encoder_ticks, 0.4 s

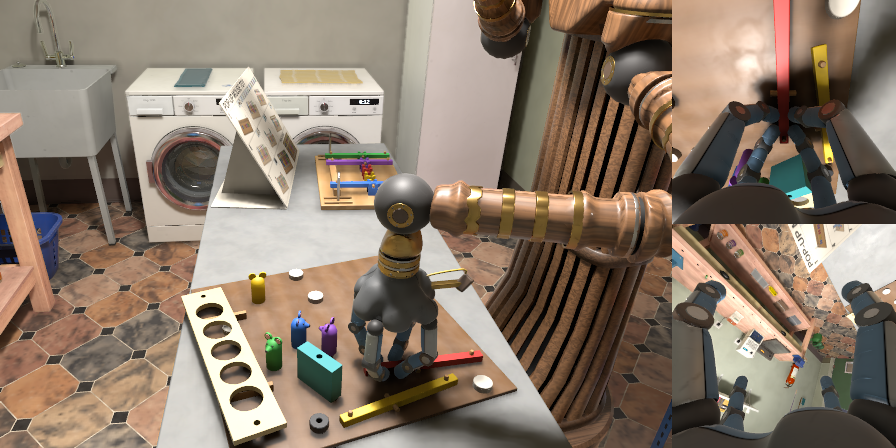R joints -50 115 59 88 -89 -96 -133, 774 -204 614, 57 3 -82, -1 100 3, 195, tips 0 -110 179, 109 0 179, 0 109 179, -109 0 179. L joints 72 79 -94 100 78 -88 -19, 642 484 28, 0 0 -100, -67 74 0, 22, tips 0 21 177, 21 -1 177, 1 -21 176, -20 1 176. Torso joints 306. Base. Camera 897 1077 611, -23 -85 -46, -97 25 3
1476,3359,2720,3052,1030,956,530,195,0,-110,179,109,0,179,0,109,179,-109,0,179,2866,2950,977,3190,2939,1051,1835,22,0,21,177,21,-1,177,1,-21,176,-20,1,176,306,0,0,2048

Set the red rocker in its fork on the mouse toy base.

1476,3358,2720,3055,1031,957,529,195,0,-110,179,109,0,179,0,109,179,-109,0,179,2863,3000,1029,3240,3000,1006,1819,7,0,14,174,12,2,172,0,-11,171,-12,-1,172,308,0,0,2048
